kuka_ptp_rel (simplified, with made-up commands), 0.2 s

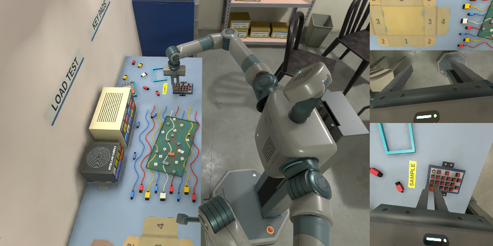R joints 66 83 -68 103 -93 89 -63, 481 -583 44, 0 0 -100, -99 14 0, 16. L joints 115 65 -85 125 -65 106 -115, 430 335 273, 0 0 -100, 0 -100 0, 128. Torso joints 700. Base. Camera 512 476 1119, -5 -58 -81, -100 10 -1

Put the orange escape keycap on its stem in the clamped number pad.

R: PTP_REL {A1 -0.25, A2 -0.20, A3 -0.11, A4 -0.28, A5 -0.10, A6 -0.19, A7 -0.19}
R: GRIP(31.3)
